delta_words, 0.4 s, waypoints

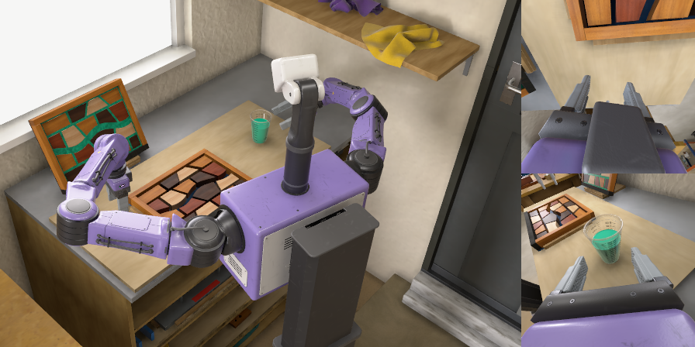R 137 1359 1870, -87 42 -26, -29 0 96, 80. L -351 1357 1408, 0 100 0, 56 0 -83, 63. Base. Camera 1457, 3 65 76, 100 -5 0

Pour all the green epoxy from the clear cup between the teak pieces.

R left 37 down 16 near 13 tipaway 0 L right 0 B500500500
